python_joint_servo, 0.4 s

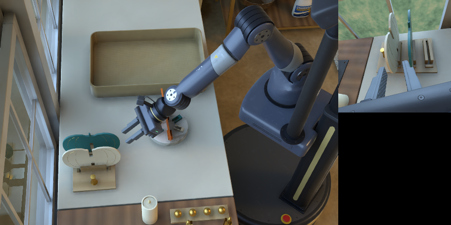R joints -63 42 86 -90 4 -87, 363 572 168, 41 67 -61, 85 -52 0, 32. Torso joints 470. Base. Camera -282 1224 1673, 33 -45 -83, -79 -61 2
arm.servo_j([-1.104, 0.738, 1.493, -1.570, 0.064, -1.518])
arm.gripper.move(0.032)
torso.move(0.470)
base.move(0.000, 0.000, 0.000)

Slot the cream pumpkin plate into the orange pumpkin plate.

arm.servo_j([-1.232, 0.871, 1.337, -1.512, 0.379, -1.360])
